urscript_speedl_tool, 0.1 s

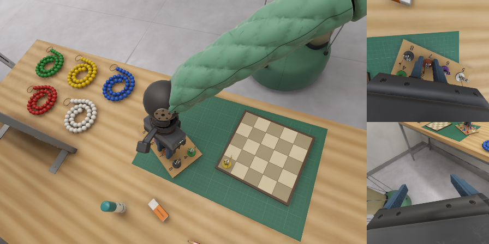R -127 463 910, 41 52 -75, -85 -9 -52, 110. L -167 586 185, -23 94 -25, -74 0 67, 25. Camera 607, -17 89 42, 98 19 0

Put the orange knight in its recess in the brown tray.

speedl(in_tool([0.002, -0.002, -0.001, 0.00, 0.00, 0.00]), a=5) # right
rq_move(0) # right
speedl(in_tool([-0.005, -0.003, 0.000, 0.01, 0.37, 0.00]), a=5) # left
rq_move(180) # left
